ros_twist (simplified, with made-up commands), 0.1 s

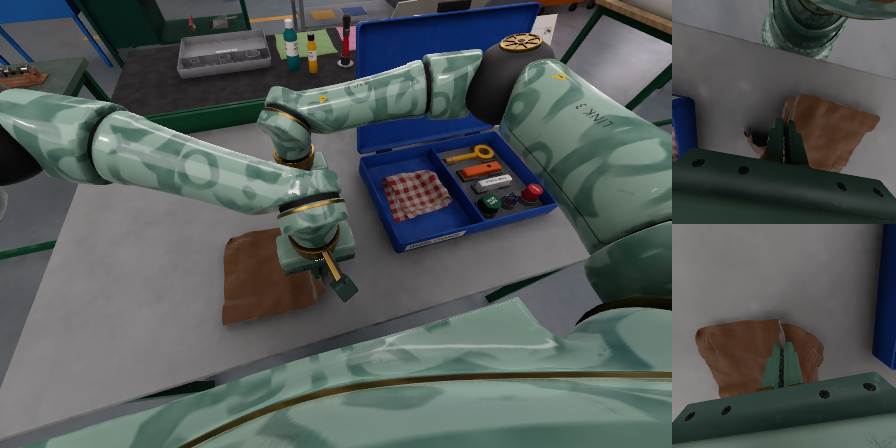R 460 -31 125, 0 1 -100, 2 -100 -1, 3. L 295 -32 127, 0 0 -100, -1 100 0, 4. Base. Head -15 58. Camera 127 -18 556, 51 -14 -85, -26 -97 0

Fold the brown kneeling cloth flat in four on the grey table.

right_twist: {linear: {x: -0.003, y: 0.134, z: 0.018}, angular: {x: 0.00, y: 0.00, z: 0.00}}
right_gripper: {position: 0.002}
left_twist: {linear: {x: 0.003, y: 0.138, z: 0.018}, angular: {x: 0.00, y: 0.00, z: 0.00}}
left_gripper: {position: 0.000}
cmd_vel: {linear: {x: 0.000, y: 0.000}, angular: {z: 0.00}}
head: {pan: 0.00, tilt: 0.00}
